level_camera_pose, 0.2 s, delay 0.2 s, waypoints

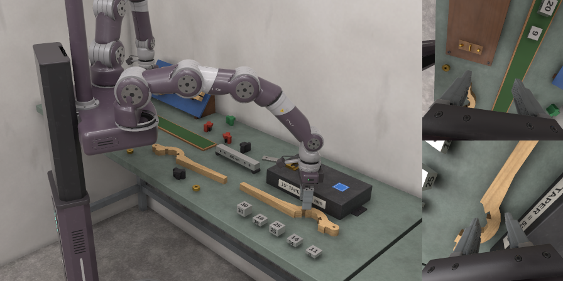R 305 906 1399, 0 100 0, 2 0 100, 46. L -264 774 2008, -1 100 -1, 67 1 74, 76. Base. Camera 961, 0 44 90, 100 0 0
R576726600500600500502500600046 L434693752499600499567501574076 B500500500

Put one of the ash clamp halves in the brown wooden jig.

R576728600499600501502499600046 L434693752500600499568501573076
